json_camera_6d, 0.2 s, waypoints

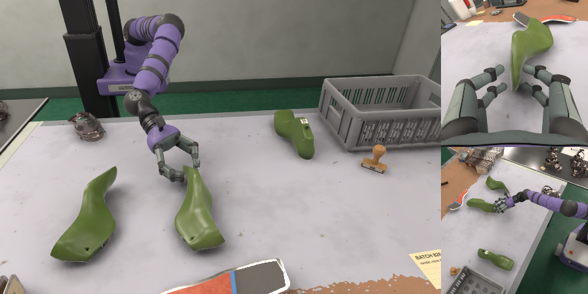R -85 62 771, 60 74 -30, -79 48 -37, 30, tips 18 -24 145, 18 21 144, -18 21 144, -18 -22 145. Camera 528, 0 -83 -56
{"arm": {"position": [-0.085, 0.062, 0.771], "rotation": [0.131, -0.462, -0.877, -0.793, 0.483, -0.372], "gripper": 0.030, "thumb": [0.018, -0.024, 0.145], "index": [0.018, 0.021, 0.144], "middle": [-0.018, 0.021, 0.144], "ring": [-0.018, -0.022, 0.145]}}

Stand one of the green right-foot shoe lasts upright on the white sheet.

{"arm": {"position": [-0.073, 0.076, 0.760], "rotation": [0.106, -0.487, -0.867, -0.787, 0.491, -0.372], "gripper": 0.012, "thumb": [0.018, -0.011, 0.142], "index": [0.018, 0.004, 0.139], "middle": [-0.018, 0.004, 0.139], "ring": [-0.018, -0.004, 0.140]}}
